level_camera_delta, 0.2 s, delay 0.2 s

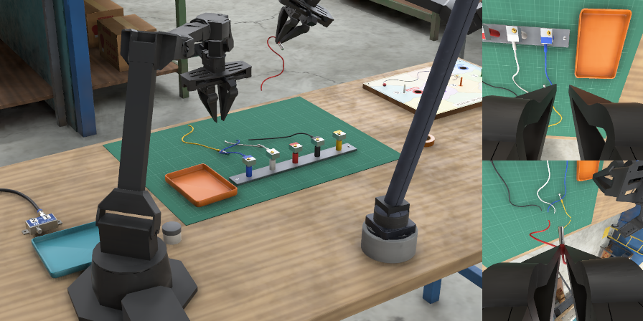R 82 568 1710, -60 80 6, -73 -51 -44, 4. L -53 690 1565, 0 100 1, -85 1 -52, 15. Camera 818, 0 45 89, 100 1 0

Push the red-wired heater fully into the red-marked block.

R498505504500500500496 L500500500500500500499
